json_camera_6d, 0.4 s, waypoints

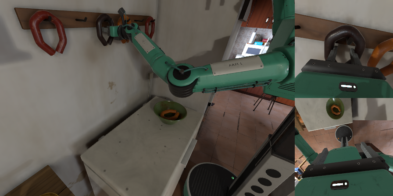R 477 -529 616, -5 85 53, 56 -41 72, 110. L -236 -394 754, -82 -35 46, 57 -41 71, 42. Camera 734, 5 -85 -53
{"right": {"position": [0.477, -0.529, 0.616], "rotation": [-0.826, -0.332, 0.455, 0.561, -0.414, 0.717], "gripper": 0.110}, "left": {"position": [-0.236, -0.394, 0.754], "rotation": [0.059, -0.845, -0.531, 0.572, -0.408, 0.712], "gripper": 0.042}}

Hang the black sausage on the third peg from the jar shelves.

{"right": {"position": [0.477, -0.529, 0.617], "rotation": [-0.826, -0.333, 0.454, 0.561, -0.413, 0.718], "gripper": 0.110}, "left": {"position": [-0.235, -0.395, 0.754], "rotation": [0.059, -0.845, -0.532, 0.571, -0.408, 0.712], "gripper": 0.032}}
